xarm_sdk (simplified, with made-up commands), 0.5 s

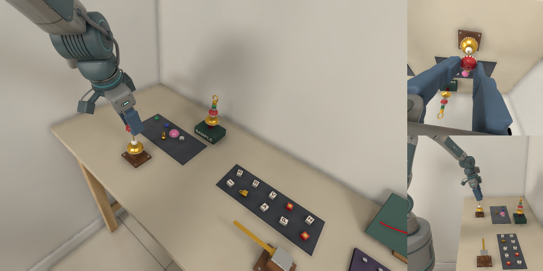R 500 181 131, 31 4 -95, 29 95 13, 30. Camera 192 -191 503, 67 32 -66, 51 -86 10
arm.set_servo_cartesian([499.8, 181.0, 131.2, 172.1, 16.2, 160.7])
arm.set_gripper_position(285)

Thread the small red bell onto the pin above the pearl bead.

arm.set_servo_cartesian([500.4, 181.0, 124.3, 172.1, 16.3, 160.7])
arm.set_gripper_position(230)
